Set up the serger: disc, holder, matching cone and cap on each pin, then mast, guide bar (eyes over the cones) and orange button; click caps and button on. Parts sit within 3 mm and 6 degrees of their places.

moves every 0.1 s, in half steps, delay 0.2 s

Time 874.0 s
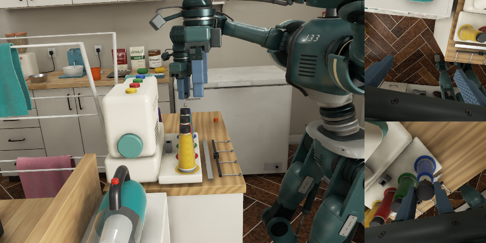C519 R497573526500600500549500587030e532513592 L507537417500600500514500599110e577495395

R500526500
R500526500
R500530500
R500534500
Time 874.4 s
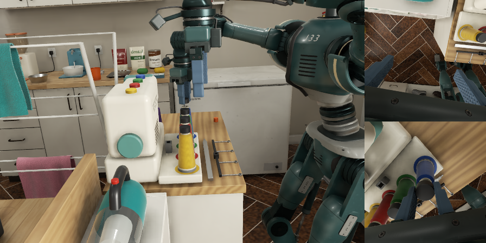C519 R497578526500600500550500587030e532515592 L507537417500600500514500599110e577495395

R500532500
R500534500
hold
hold
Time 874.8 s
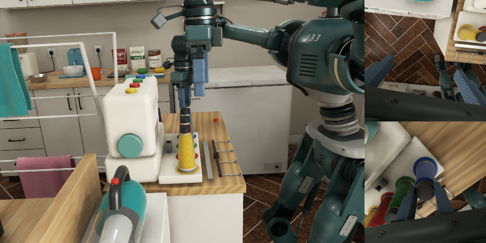C519 R497581526499600500550500586030e531517592 L507537417499600500514500599110e577495395

hold
R500524500
R500516500
R501506498
R501498498
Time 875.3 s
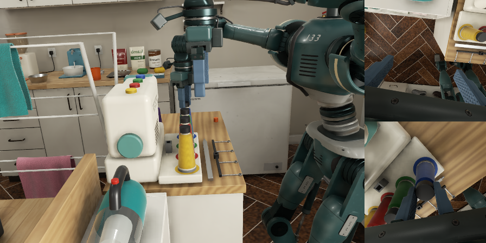C519 R497581526499600500550500586030e531517592 L507537417500600500514500599110e577495395

R501496498
hold
hold
R501496498500500500520
hold
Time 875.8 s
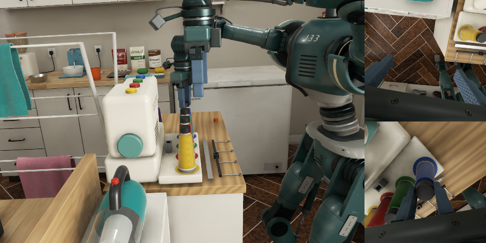C519 R497581526500600500550500586030e531517592 L507537417500600500514500599110e577495395

hold
hold
hold
hold
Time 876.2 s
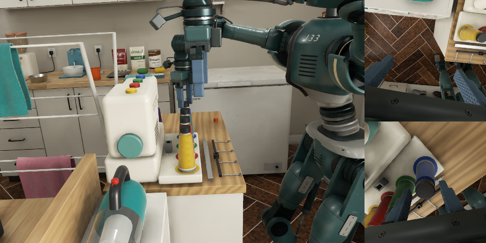C519 R498580526500600500550500586050e531517592 L507537417500600500514500599110e577495395

R501498498500496500500
R504492498500492500500
R509480495502484501500
R516468490503476503500e504478495
R521462486503468503500e505472494
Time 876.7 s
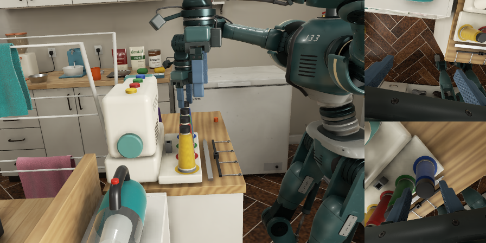C519 R498579525500600500548500588050e531516592 L507537417500600500514500599110e577495395

R523458488505464504500
R523458488503464503500
R521462486503464503500
R519470487503464503472
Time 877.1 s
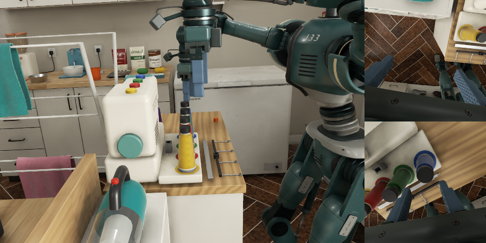C519 R502572523497600503528498596050e532511591 L507537417500600500514500599110e577495395

R519474487502462504500
R519480487502462504500
R517486488502464504500
R514494489502464504500
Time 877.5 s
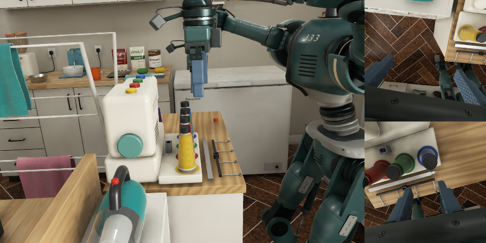C519 R506565520494600503501497600042e533508590 L507537417500600500514500599110e577495395

R514500489502464504500
R514506489502464504500
R512510489502464504500
R509518489501464506500
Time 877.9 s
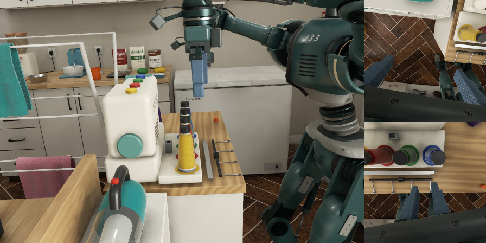C519 R510563518490599503474495596022e533508590 L507537417500600500514500599110e577495395

R508524491499464504500
R508532494499464504500
R506536492501462506500
R506542492501464506500
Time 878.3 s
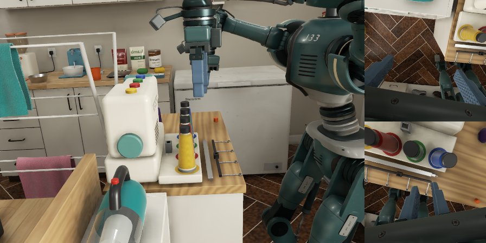C519 R512566516486599500450493586022e532510590 L507537417500600500514500599110e577495395

R503548493499464504500
R503552493499464504500e496522505
R503552493499464504500
R503552493499464504500
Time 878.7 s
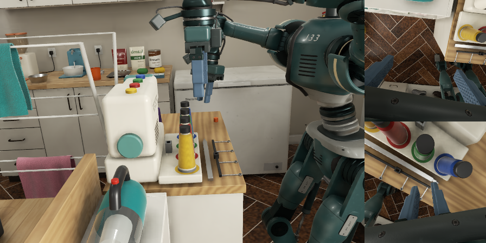C519 R513575514483599496428491569022e531515591 L507537417500600500514500599110e577495395

R503552493499464504500
R503552493498464506500
R503552493498464506500
R505552494499462504500
